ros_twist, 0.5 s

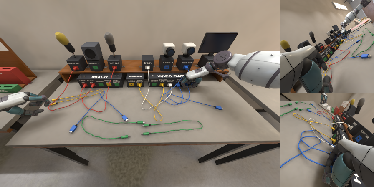R 768 -343 25, 8 6 -100, 15 99 7, 0, tips 26 45 133, 29 65 136, 9 54 88. L 547 511 68, 32 -39 -86, -54 68 -50, 9, tips 24 -37 133, 26 -79 136, 8 -54 93. Base. Head 0 45. Camera 243 1 480, 71 0 -70, 0 -100 0

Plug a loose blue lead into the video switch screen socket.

right_twist: {linear: {x: -0.007, y: 0.007, z: 0.001}, angular: {x: 0.00, y: 0.00, z: 0.00}}
right_gripper: {position: 0.000}
right_thumb: {thumb_x: 0.000, thumb_y: 0.000, thumb_z: 0.000}
right_index: {index_x: 0.000, index_y: 0.000, index_z: 0.000}
right_middle: {middle_x: 0.000, middle_y: 0.000, middle_z: 0.000}
left_twist: {linear: {x: 0.000, y: 0.000, z: 0.000}, angular: {x: 0.00, y: 0.00, z: 0.00}}
left_gripper: {position: 0.009}
left_thumb: {thumb_x: 0.000, thumb_y: 0.000, thumb_z: 0.000}
left_index: {index_x: 0.000, index_y: 0.000, index_z: 0.000}
left_middle: {middle_x: 0.000, middle_y: 0.000, middle_z: 0.000}
cmd_vel: {linear: {x: 0.000, y: 0.000}, angular: {z: 0.000}}
head: {pan: 0.00, tilt: 0.00}
